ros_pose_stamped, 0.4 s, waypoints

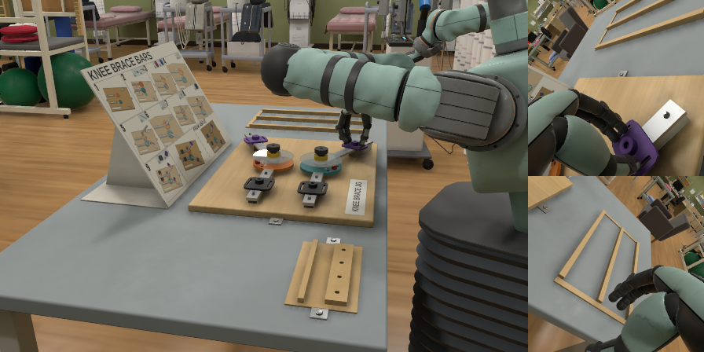R 450 -339 117, 0 0 -100, 98 17 0, 50, tips 13 8 104, 20 70 105, 5 70 105. L 429 -34 55, 0 0 -100, -99 11 0, 25, tips 13 -20 105, 20 -58 105, 6 -58 106. Base. Camera -96 1025 432, 56 -74 -37, -80 -60 -1
right_pose: {position: {x: 0.4503, y: -0.3391, z: 0.1168}, orientation: {x: -0.643, y: -0.766, z: 0.000, w: 0.001}}
right_gripper: {position: 0.0496}
right_thumb: {thumb_x: 0.0126, thumb_y: 0.0081, thumb_z: 0.1045}
right_index: {index_x: 0.0198, index_y: 0.0702, index_z: 0.1052}
right_middle: {middle_x: 0.0051, middle_y: 0.0704, middle_z: 0.1053}
left_pose: {position: {x: 0.4288, y: -0.0343, z: 0.0551}, orientation: {x: 0.668, y: -0.744, z: 0.002, w: 0.001}}
left_gripper: {position: 0.0255}
left_thumb: {thumb_x: 0.0129, thumb_y: -0.0195, thumb_z: 0.1047}
left_index: {index_x: 0.0199, index_y: -0.0576, index_z: 0.1054}
left_middle: {middle_x: 0.0055, middle_y: -0.0576, middle_z: 0.1057}
base: {forward: 0.0000, left: 0.0000, turn_left: 0.000}

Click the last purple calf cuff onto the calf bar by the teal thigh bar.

right_pose: {position: {x: 0.4504, y: -0.3391, z: 0.1167}, orientation: {x: -0.643, y: -0.766, z: 0.000, w: 0.000}}
right_gripper: {position: 0.0497}
right_thumb: {thumb_x: 0.0127, thumb_y: 0.0078, thumb_z: 0.1045}
right_index: {index_x: 0.0198, index_y: 0.0701, index_z: 0.1051}
right_middle: {middle_x: 0.0051, middle_y: 0.0705, middle_z: 0.1053}
left_pose: {position: {x: 0.4291, y: -0.0346, z: 0.0645}, orientation: {x: 0.668, y: -0.744, z: 0.002, w: 0.001}}
left_gripper: {position: 0.0262}
left_thumb: {thumb_x: 0.0130, thumb_y: -0.0196, thumb_z: 0.1046}
left_index: {index_x: 0.0199, index_y: -0.0585, index_z: 0.1054}
left_middle: {middle_x: 0.0055, middle_y: -0.0592, middle_z: 0.1057}
